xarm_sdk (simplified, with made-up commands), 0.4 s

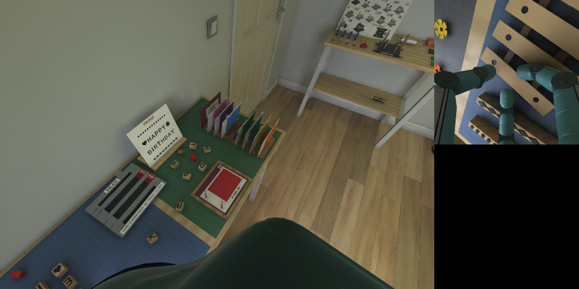R 342 445 26, 4 47 -88, -8 -88 -47, 32, tips 0 -24 153, 21 12 152, -21 12 153. Base. Head -52 52. Camera 77 -59 768, 39 -49 -78, -78 -62 0
arm.set_servo_cartesian([341.6, 444.7, 26.0, -152.0, 0.1, -5.2])
arm.set_gripper_position(184)
arm.move_thumb(0.0, -24.5, 152.6)
arm.move_index(20.8, 12.0, 152.2)
arm.move_middle(-21.2, 12.2, 152.6)
base.move(0.0, 0.0, 0.0)
head.move(-51.5, 51.7)

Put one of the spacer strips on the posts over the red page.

arm.set_servo_cartesian([340.8, 444.1, 21.9, -152.0, 0.2, -5.2])
arm.set_gripper_position(185)
arm.move_index(20.8, 12.4, 152.2)
arm.move_middle(-20.4, 12.1, 152.5)
